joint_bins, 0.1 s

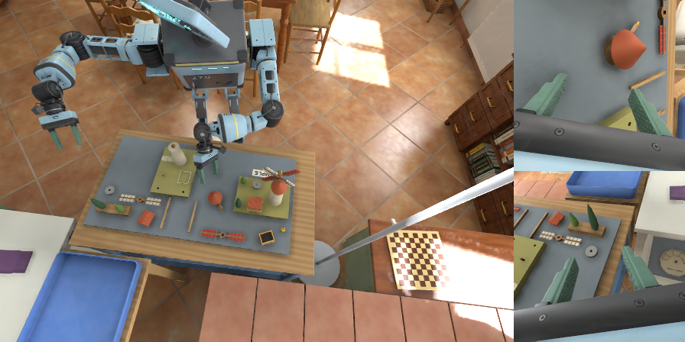R joints 122 107 -85 107 -73 43 -19, 477 -565 1000, 79 19 -58, 24 -97 0, 60. L joints 107 6 -87 89 38 -88 -41, 597 -41 845, 62 2 -78, 66 -56 51, 84. Torso joints 353. Base. Camera 1094 73 1862, -44 9 -89, 12 99 4

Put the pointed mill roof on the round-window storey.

128 128 128 128 128 128 128 138 132 125 123 124 127 127 118 195 128 128 128 128
